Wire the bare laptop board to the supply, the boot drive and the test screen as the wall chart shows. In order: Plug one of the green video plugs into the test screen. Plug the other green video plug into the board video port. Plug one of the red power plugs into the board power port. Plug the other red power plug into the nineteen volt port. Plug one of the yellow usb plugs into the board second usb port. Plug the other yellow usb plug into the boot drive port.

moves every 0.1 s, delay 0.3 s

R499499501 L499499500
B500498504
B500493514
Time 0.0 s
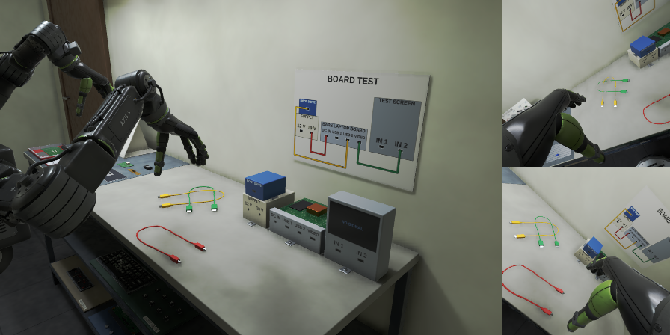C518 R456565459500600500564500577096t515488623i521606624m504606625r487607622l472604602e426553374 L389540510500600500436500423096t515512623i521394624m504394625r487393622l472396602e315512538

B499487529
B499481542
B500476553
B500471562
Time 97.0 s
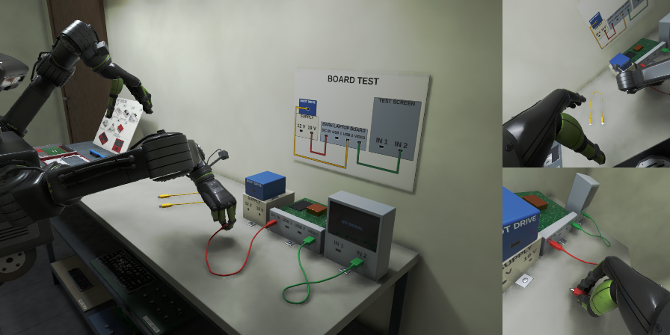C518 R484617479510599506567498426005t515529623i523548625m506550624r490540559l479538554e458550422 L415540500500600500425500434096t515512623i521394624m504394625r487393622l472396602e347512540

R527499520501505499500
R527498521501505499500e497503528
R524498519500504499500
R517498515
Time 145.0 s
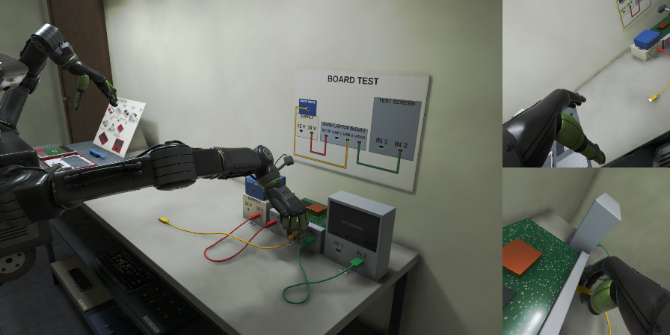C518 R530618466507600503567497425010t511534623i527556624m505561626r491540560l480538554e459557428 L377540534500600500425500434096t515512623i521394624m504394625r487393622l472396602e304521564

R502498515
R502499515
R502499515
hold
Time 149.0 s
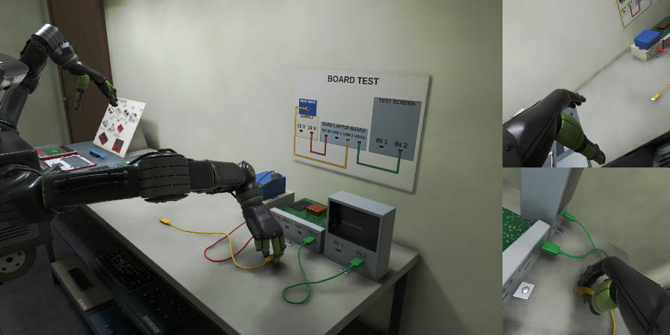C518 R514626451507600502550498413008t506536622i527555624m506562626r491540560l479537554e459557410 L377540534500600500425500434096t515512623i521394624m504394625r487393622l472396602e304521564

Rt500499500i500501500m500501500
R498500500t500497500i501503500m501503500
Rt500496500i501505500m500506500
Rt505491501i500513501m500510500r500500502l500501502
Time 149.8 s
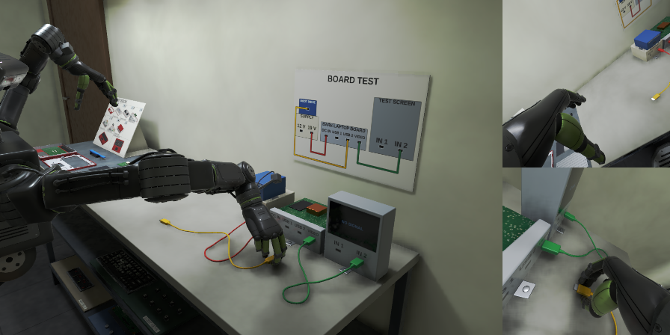C518 R514626451507600502550498413024t508527623i527565625m506568626r491540561l478538555e459557410 L377540534500600500425500434096t515512623i521394624m504394625r487393622l472396602e304521564

Rm500496500r499500502
Rt502501500m500495500r499500502l500501501
hold
R499498500m500498500r500500502l500501501
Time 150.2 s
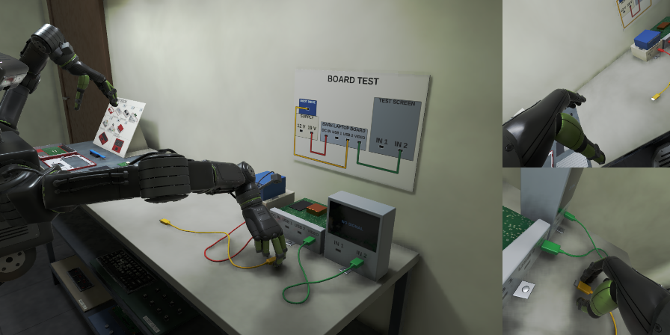C518 R514626451507600502550498413033t514524624i524569625m506575625r491540564l479538558e459557410 L377540534500600500425500434096t515512623i521394624m504394625r487393622l472396602e304521564

R499497500
Rl500500501
R499497500
hold
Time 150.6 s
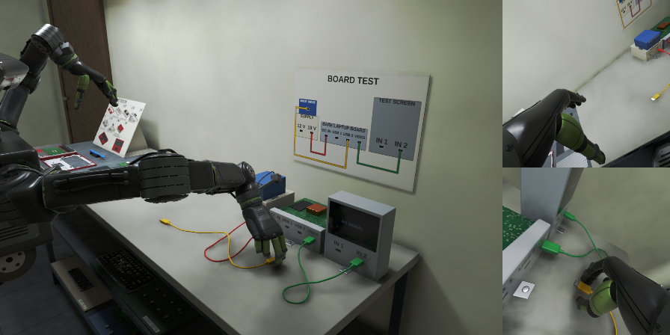C518 R514626451507600502550498413030t515525624i524569625m506570625r490540566l479539559e459557410 L377540534500600500425500434096t515512623i521394624m504394625r487393622l472396602e304521564

Rt500499500
hold
R499498498500500501500
R499498497
R499498496500500501500
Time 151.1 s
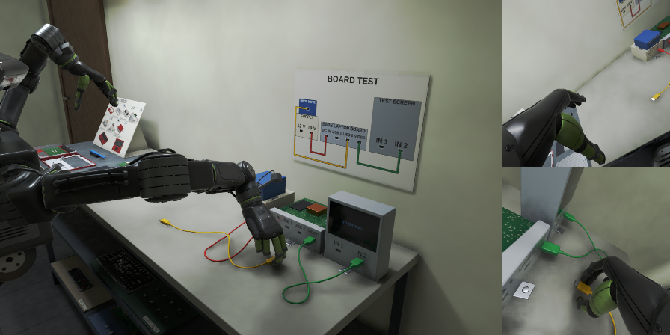C518 R514625451507600502550498413030t515524624i524569625m506570625r490540566l479539560e459557410 L377540534500600500425500434096t515512623i521394624m504394625r487393622l472396602e304521564

R499499496500500502500
R499500498
hold
hold
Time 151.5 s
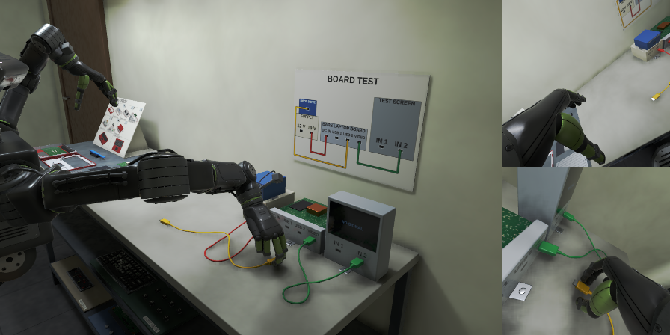C518 R514625450505600502550499413030t515524624i524569625m506570625r490540566l479539560e459557409 L377540534500600500425500434096t515512623i521394624m504394625r487393622l472396602e304521564

R499499500
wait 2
R499499500t500504500i500496500m500496500
R499500500499500499500
Rt500504500i500496500m500496500
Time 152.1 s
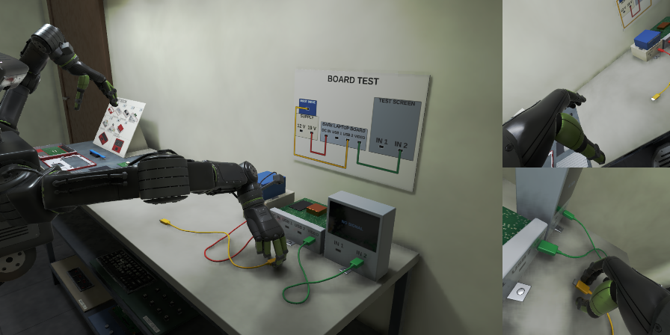C518 R514626449504600502550500413030t515524624i524569625m506570625r490540566l479539560e459557409 L377540534500600500425500434096t515512623i521394624m504394625r487393622l472396602e304521564

R498499501499500499500t500504500i500496500m500496500
Ri500496500m500496500
R499500500t500504500i500495500m500496500
Rt499504500i500495500m500496500
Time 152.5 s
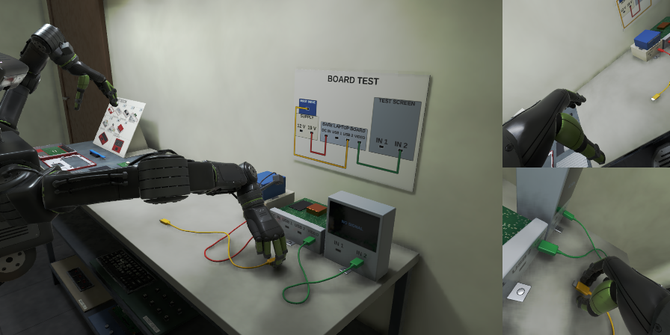C518 R514626449505600501550499413023t515527624i524566625m506566625r490540566l479539560e459557409 L377540534500600500425500434096t515512623i521394624m504394625r487393622l472396602e304521564

Ri500495500m500496500
Rt499500500i500499500m500496500
R499500499t501509498i499496499m500497499r500500499
Rt503527490i497488495m499489495r500500497l500501498
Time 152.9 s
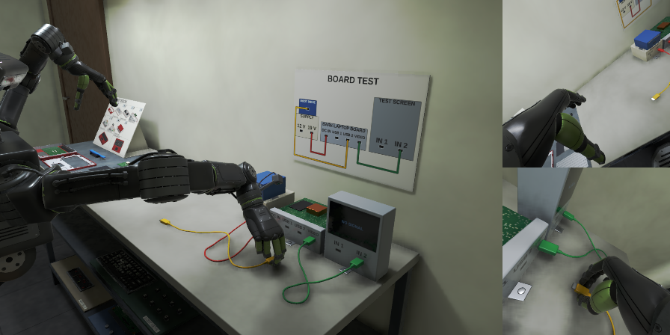C518 R514626450506600501550498413016t515530624i524561625m506562625r490540566l479539560e459557410 L377540534500600500425500434096t515512623i521394624m504394625r487393622l472396602e304521564

Rt505541479i496480491m499482490l501500497
Rt506543475i496478489m498480488r500500497l501501497
Rt506543475i496477489m497479488r500500497l501501497
Rt506543476r500500497
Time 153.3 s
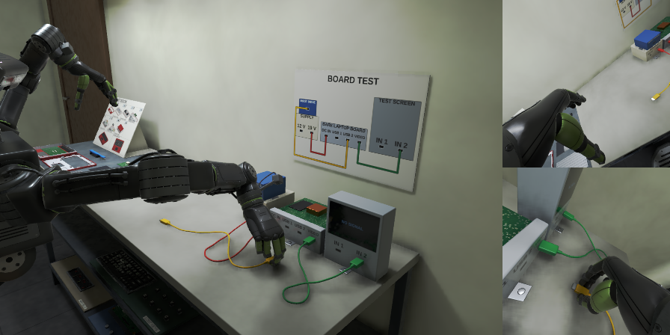C518 R514626449505600501550498413012t515532624i524559625m506560625r490540565l478539559e459557410 L377540534500600500425500434096t515512623i521394624m504394625r487393622l472396602e304521564

Rr500500497l500500498
Ri497476489r500500497l500500498
hold
Rr500501497l500501498
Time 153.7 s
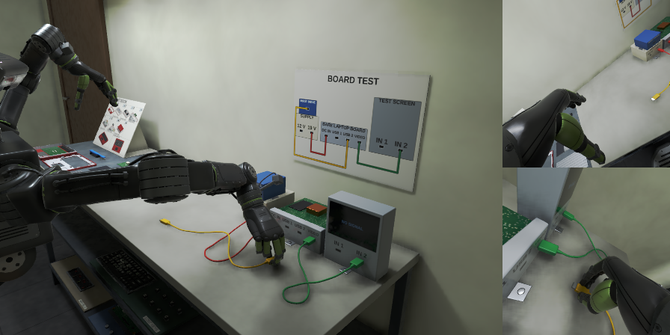C518 R514626449505600501550498413010t515534624i522559625m507559625r490540561l479540555e459557410 L377540534500600500425500434096t515512623i521394624m504394625r487393622l472396602e304521564

Rl502498501
hold
hold
hold
hold
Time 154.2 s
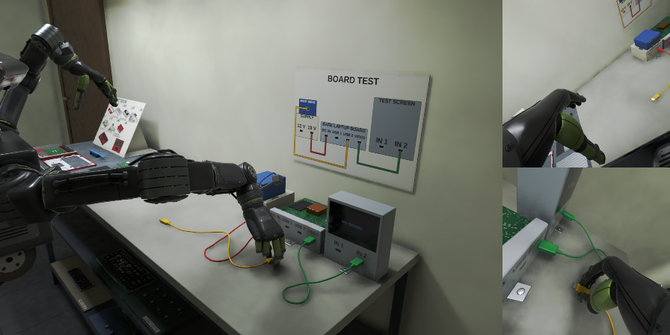C518 R514626449506600501550498413010t515533624i523559625m507559625r490541557l479539553e459557410 L377540534500600500425500434096t515512623i521394624m504394625r487393622l472396602e304521564

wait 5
R499493500500499500500
R501487502500498500500
R505482507500495499500
R509482513500493499500
R514486518501492499500
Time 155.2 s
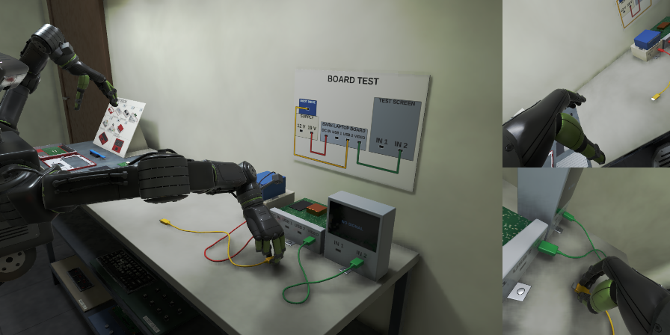C518 R514625449505600501551498414010t515533624i523559625m507559625r490541558l480538554e459557409 L377540534500600500425500434096t515512623i521394624m504394625r487393622l472396602e304521564

R517490521501491499500
R516494520500491499500
R515496517500492499500
R512497513
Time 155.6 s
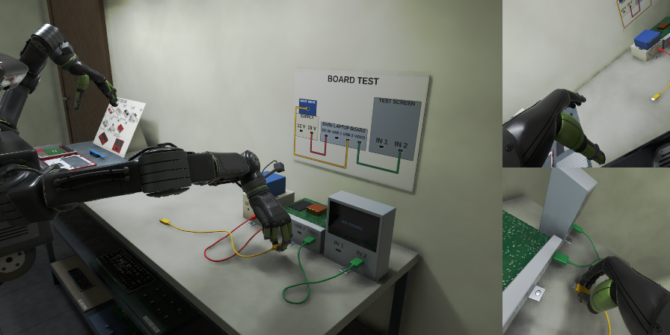C518 R520619456506600502560498420010t515533624i523559625m507559625r490541558l480538554e459555412 L377540534500600500425500434096t515512623i521394624m504394625r487393622l472396602e304521564

R508497509501499499500
R503498505
hold
hold
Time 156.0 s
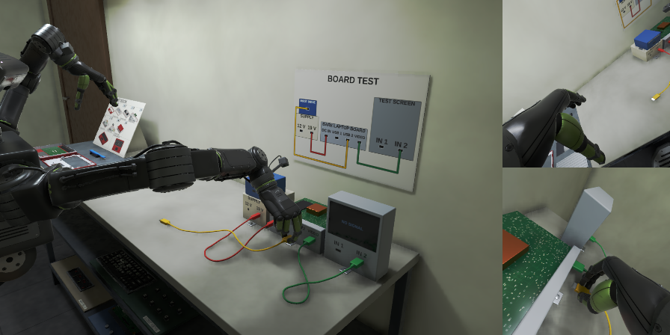C518 R526618462506600503566498425010t515533624i523559625m507559625r490541558l480538554e459555420 L377540534500600500425500434096t515512623i521394624m504394625r487393622l472396602e304521564

hold
hold
R502498502
R504498504500501499500
R504498504500502499500
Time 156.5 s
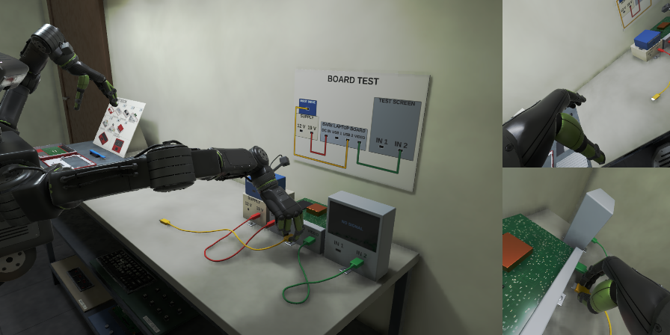C518 R527618463507600504566498425010t515533624i523559625m507559625r490541558l480538554e460555421 L377540534500600500425500434096t515512623i521394624m504394625r487393622l472396602e304521564

R503499504
R502499503
R501498502
R501498502
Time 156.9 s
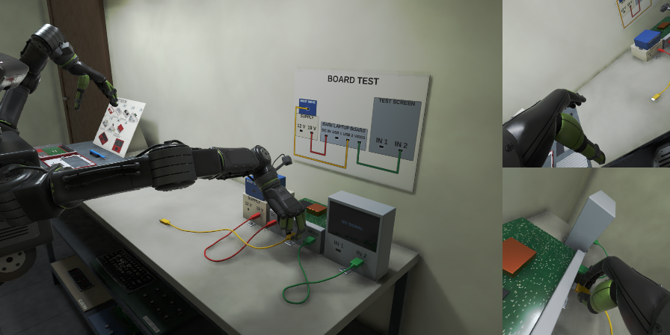C518 R529617465508600504565498424010t515533624i523559625m507559625r490541558l480538554e460556424 L377540534500600500425500434096t515512623i521394624m504394625r487393622l472396602e304521564

R501498502
R501498502
R501499502
R501499503500500500500
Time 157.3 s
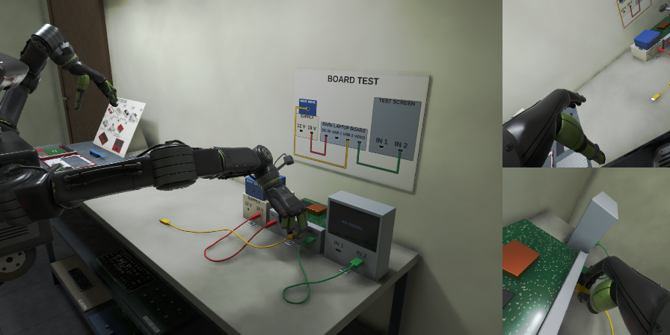C518 R530617466508600503565498424010t515533624i523559625m507559625r490541558l480538554e460556426 L377540534500600500425500434096t515512623i521394624m504394625r487393622l472396602e304521564

hold
hold
R500499502
hold
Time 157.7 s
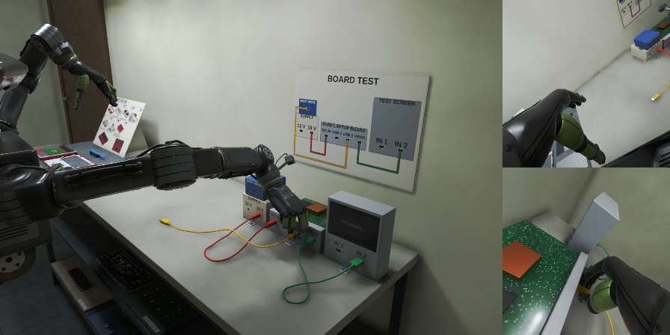C518 R530617466507600503565498424010t515533624i523558625m507559625r490541558l480538554e459557428 L377540534500600500425500434096t515512623i521394624m504394625r487393622l472396602e304521564

hold
Rt502518495i499492497m499493497r500499507l499501504
Rt505534485i498484493m499485493r500500505l499501502
Rt507546474i496477489m498479488r499501501l500501500
Rt508547473r500500497
Rr500500497l501501498
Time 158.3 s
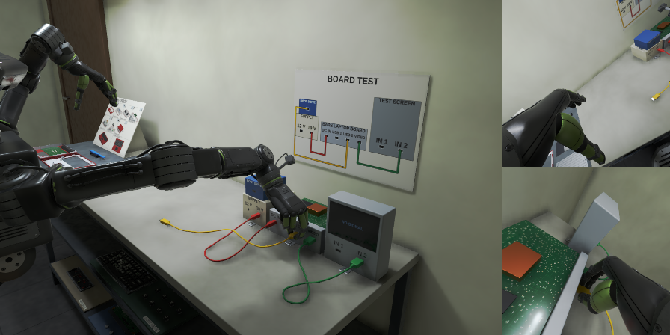C518 R530617466507600503565498424011t514533624i523559625m506559625r490540561l479539556e459557428 L377540534500600500425500434096t515512623i521394624m504394625r487393622l472396602e304521564

R499499503m497477487r500501497l500501498
Rr500501498l501499500
Rl501498500
hold
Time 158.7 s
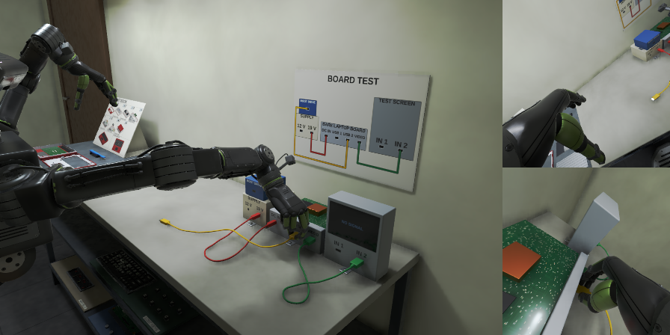C518 R531617466507600503565498424010t514534624i526558625m508560625r490541559l479540554e459557428 L377540534500600500425500434096t515512623i521394624m504394625r487393622l472396602e304521564

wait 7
R499499504
R500499506
R500499508
R500499509
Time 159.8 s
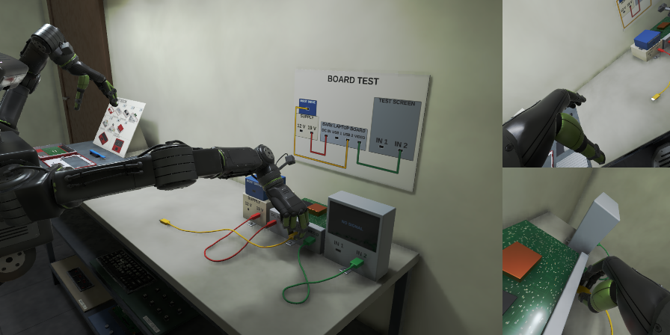C518 R531617466508600503565498424010t513534624i526558625m505560625r490541558l479538554e459557428 L377540534500600500425500434096t515512623i521394624m504394625r487393622l472396602e304521564

R501500510
R501500511
R501499512
R501500513
